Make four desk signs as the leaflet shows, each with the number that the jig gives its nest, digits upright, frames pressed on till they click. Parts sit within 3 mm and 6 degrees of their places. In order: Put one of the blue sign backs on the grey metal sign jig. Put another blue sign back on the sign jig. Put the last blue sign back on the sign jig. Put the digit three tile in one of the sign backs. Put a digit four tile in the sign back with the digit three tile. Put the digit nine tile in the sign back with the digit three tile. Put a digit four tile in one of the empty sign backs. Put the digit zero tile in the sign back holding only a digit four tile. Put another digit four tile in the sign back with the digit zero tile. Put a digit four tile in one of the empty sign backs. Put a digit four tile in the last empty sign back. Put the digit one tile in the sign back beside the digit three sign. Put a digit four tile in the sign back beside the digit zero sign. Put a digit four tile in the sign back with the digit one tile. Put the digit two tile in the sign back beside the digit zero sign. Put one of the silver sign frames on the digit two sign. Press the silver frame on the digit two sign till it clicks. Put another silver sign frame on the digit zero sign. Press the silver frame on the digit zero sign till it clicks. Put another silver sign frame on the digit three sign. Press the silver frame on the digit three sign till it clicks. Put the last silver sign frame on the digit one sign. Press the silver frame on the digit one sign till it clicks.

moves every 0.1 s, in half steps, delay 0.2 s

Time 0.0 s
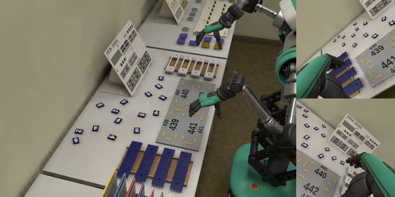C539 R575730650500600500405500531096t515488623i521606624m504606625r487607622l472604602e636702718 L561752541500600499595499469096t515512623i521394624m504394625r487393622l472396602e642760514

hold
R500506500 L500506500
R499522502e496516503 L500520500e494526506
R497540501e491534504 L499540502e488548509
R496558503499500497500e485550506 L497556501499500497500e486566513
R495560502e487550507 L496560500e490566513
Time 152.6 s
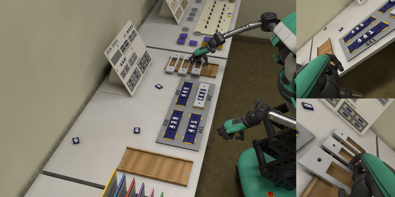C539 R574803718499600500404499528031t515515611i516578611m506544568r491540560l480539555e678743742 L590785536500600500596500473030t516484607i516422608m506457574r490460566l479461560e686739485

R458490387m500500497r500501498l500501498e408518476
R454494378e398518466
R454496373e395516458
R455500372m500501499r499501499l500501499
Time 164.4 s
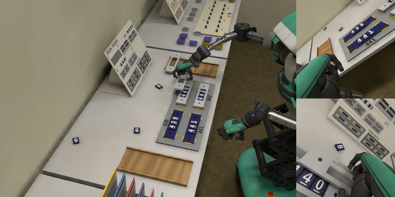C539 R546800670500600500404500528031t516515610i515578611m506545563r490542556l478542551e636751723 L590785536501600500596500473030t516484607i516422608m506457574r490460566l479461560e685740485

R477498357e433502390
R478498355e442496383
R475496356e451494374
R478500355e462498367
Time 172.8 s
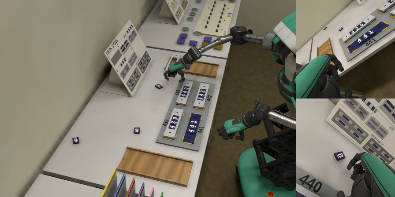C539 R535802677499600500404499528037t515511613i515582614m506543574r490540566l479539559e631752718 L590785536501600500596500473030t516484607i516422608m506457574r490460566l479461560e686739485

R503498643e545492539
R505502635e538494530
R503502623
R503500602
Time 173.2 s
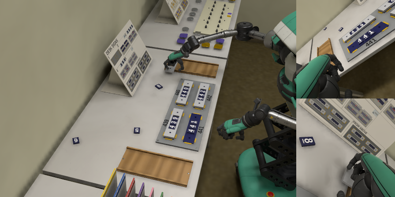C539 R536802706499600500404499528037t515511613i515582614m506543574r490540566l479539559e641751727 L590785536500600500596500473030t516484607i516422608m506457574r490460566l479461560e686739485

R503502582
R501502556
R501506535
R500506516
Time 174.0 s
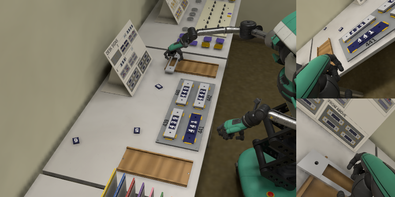C539 R537804733499600500404499528037t515511613i515582614m506543574r490540566l479539559e646751731 L590785536500600500596500473030t516484607i516422608m506457574r490460566l479461560e686739485

R501508498
R501518498
R501524498
R500522500
R500518500
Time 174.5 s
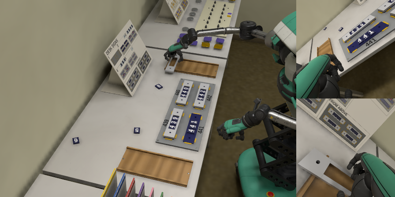C539 R537806732499600500404499528037t515511613i515582614m506543574r490540566l479539559e646751731 L590785536500600500596500473030t516484607i516422608m506457574r490460566l479461560e686739485

R502514501
hold
hold
hold
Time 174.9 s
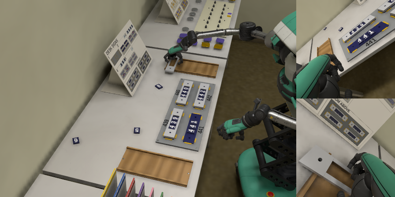C539 R537809732499600500404499528037t515511613i515582614m506543574r490540566l479539559e646752730 L590785536500600500596500473030t516484607i516422608m506457574r490460566l479461560e686739485

Rt500503496i500498496
Rt501505494i501496493
Rt501505495i501496494
Rt500501500i500500501
Rt499502502i500496501m500500499
Rt500506501i501491500m500500497r500500497l500500498
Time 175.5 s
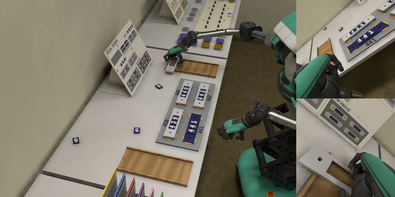C539 R537809732499600500404499528032t516515608i516580608m506543574r490540566l479539559e646753730 L590785536500600500596500473030t516484607i516422608m506457574r490460566l479461560e686739485

R501496498t501510499i502489497l501500497
R500486500t501510499i501490498m500500497r500500497
R500474496m500500497r500500497l501501497
R502462480m500500497r500500497
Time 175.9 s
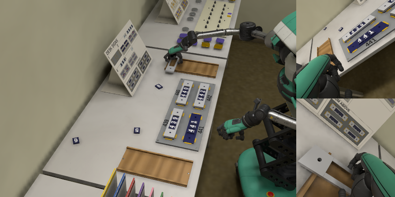C539 R537809732499600500404499528031t515515610i516578610m506543572r490540564l479539557e646752730 L590785536500600500596500473030t516484607i516422608m506457574r490460566l479461560e686739485

R506458456m500500497r500500497l500500498
R510464425i501491497m500500497r500500497l500500498e501486503
R513476399e494488499
R516488376t501510498m500500497r500501498l500501498
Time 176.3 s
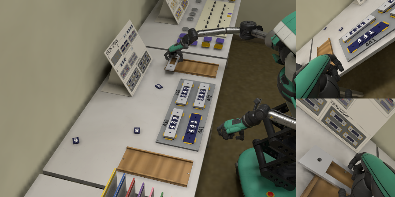C539 R538803728499600500404499528030t515515610i515578610m506544568r490540560l479540554e647751731 L590785536500600500596500473030t516484607i516422608m506457574r490460566l479461560e686739485

R519494364
R520498358
R520500358i501491498m500501498r499501499l500501499e460504469
R518500357e453504460
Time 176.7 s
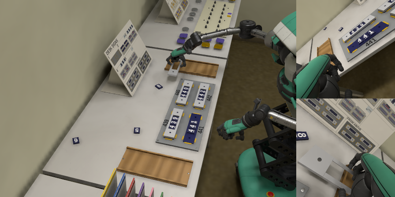C539 R540800705499600500404499528030t515515610i516578610m506544565r491541558l479541552e644750730 L590785536501600500596500473030t516484607i516422608m506457574r490460566l479461560e686740485

R518498357e448504453
R520498358r500502499e446508445
R519498359e444508437
R517498358e442508427
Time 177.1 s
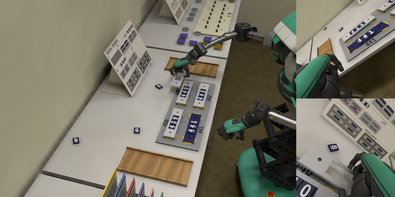C539 R543800676499600500404499528031t515515610i516578610m506545563r490541557l478542551e635751723 L590785536500600500596500473030t516484607i516422608m506457574r490460566l479461560e686739485

R518498357e443508418
R518498357e447506411
R520498358e452504402
R520498358e458504394
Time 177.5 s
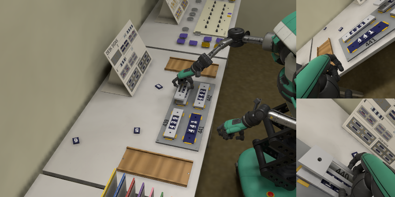C539 R546800648500600500404500528031t515515610i516578610m506545563r490543556l478542551e624753709 L590785536501600500596500473030t516484607i516422608m506457574r490460566l479461560e685739485

R518496357e465502387
R517498358e472500381
R519498359e481500377
R518502368e493498381
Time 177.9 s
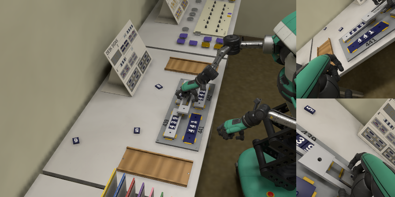C539 R549800619500600500404500528031t515515610i516578610m506545563r490543556l478542551e614753688 L590785536500600500596500473030t516484607i516422608m506457574r490460566l479461560e686739485

R516506381
R512510404
R511516423
R506522453
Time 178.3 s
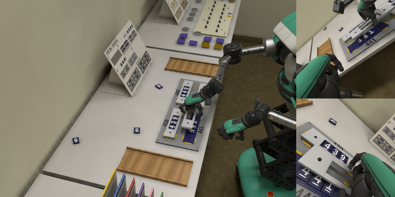C539 R553801590501600500404501528031t515515610i516578610m506545563r490543556l478542551e612753659 L590785536500600500596500473030t516484607i516422608m506457574r490460566l479461560e686739485

R503524474
R501516494
hold
hold
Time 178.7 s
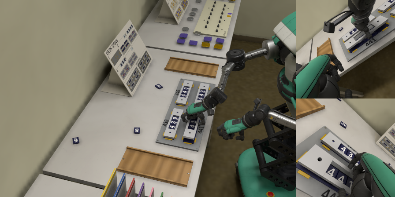C539 R554805581501600500404501528031t515515610i516578610m506545563r490543556l478542551e614755652 L590785536500600500596500473030t516484607i516422608m506457574r490460566l479461560e685739485

hold
R500502500499500497500
R500508500
R500510500499500497500
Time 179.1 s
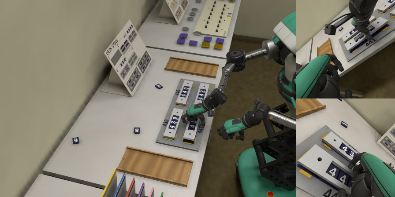C539 R554806581500600499404501528031t515515610i516578610m506545563r490543556l478542551e614755652 L590785536500600500596500473030t516484607i516422608m506457574r490460566l479461560e686739485

R500512500
R500512500
R500514500
R499510502
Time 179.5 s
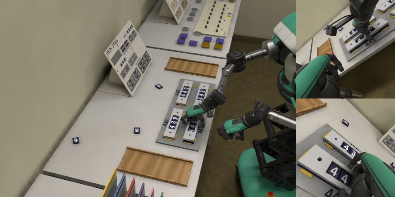C539 R554808581502600499404502528031t515515610i516578610m506545563r490543556l478542551e614756652 L590785536500600500596500473030t516484607i516422608m506457574r490460566l479461560e686739485

hold
hold
R500500500t500505499i500496499
R500498500t499500500i500499500
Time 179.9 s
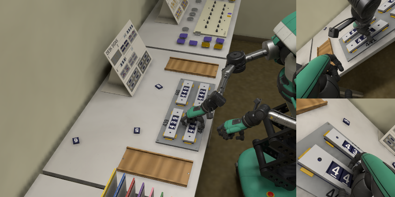C539 R553810581502600499404502528031t515515610i516578610m506545563r490543556l478542551e615757652 L590785536500600500596500473030t516484607i516422608m506457574r490460566l479461560e686739485

R500496500t500499502i500501502
R500494500t500499502i500501503
R501484498499500502500t499499503i500501503
R501476498500500504500t500500502
R501480498i500500501
Rt501500500i500501501m500499502r500499502l500499501
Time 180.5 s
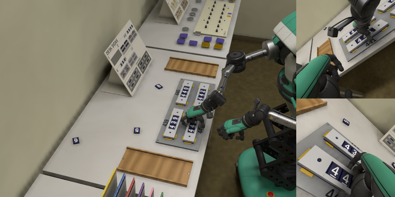C539 R553808581502600499404502528034t515513612i515580613m506545563r490543556l478542551e614757652 L590785536500600500596500473030t516484607i516422608m506457574r490460566l479461560e686739485

Rt500499500m500499506r500497503
Rt500498500i500502500m500499508r500498506l501498505
Rm500499507r500499504l501499504
Rt501504494i501496494m500500506r500500507l501499507
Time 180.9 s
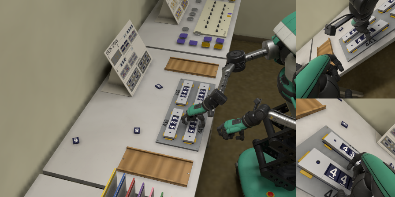C539 R553806580500600499404500528035t515513613i515581614m506543567r490541558l478541552e614756652 L590785536500600500596500473030t516484607i516422608m506457574r490460566l479461560e686739485

hold
Rt500504495i500496495l500500503
Rt500504498i500496499
Ri500497499r500500499
